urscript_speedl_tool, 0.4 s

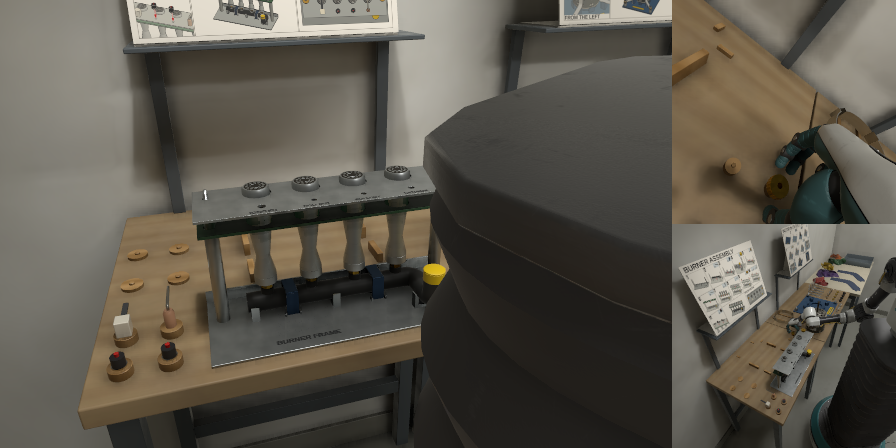R 217 370 749, 0 100 0, -21 0 98, 41, tips 15 19 124, 24 75 125, 6 75 125, -10 40 66, -22 39 59. Base. Camera 393, -1 44 90, 100 2 0

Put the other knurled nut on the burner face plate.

speedl(in_tool([0.000, 0.000, 0.000, 0.00, 0.00, 0.00]), a=5)
rq_move(176)
set_thumb([0.000, 0.014, 0.000])
set_index([0.000, -0.014, 0.000])
set_middle([0.000, -0.013, 0.000])
set_ring([0.000, 0.000, 0.000])
set_little([0.000, 0.000, 0.000])
set_base([0.000, 0.000, 0.000])
